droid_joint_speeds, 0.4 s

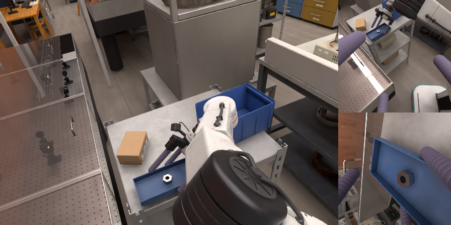R joints 125 -6 -63 102 136 -118 118, 609 -455 54, 54 53 -65, 37 -85 -38, 105. L joints 137 59 91 110 132 74 -34, 425 51 402, 8 -85 -51, -98 -17 14, 116. Torso joints 726. Camera 358 -75 642, 38 -69 -62, -91 -39 -13

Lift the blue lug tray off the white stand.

[0.22, -0.04, -0.08, -0.08, -0.13, -0.09, 0.27, 0.21, 0.00, 0.00, 0.00, 0.00, 0.00, 0.00, 0.00, 0.00, 0.000]
